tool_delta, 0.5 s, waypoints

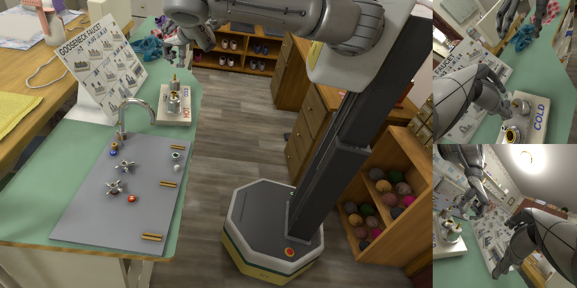R -131 449 1218, -40 79 -47, -52 -62 -59, 104, tips 9 -10 133, 25 112 135, 6 113 135, -11 113 131. L -111 490 1031, 0 100 0, 79 0 -61, 9, tips 17 -33 122, 18 -70 123, 7 -48 70, -11 -46 62. Base. Camera 1479, 8 66 75, 99 -12 0

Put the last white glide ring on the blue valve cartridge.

R500501500t500500500i500500500m500500500r500500500 L499499508500500500491t500496499i501504499m500500500r500500500 B500500500
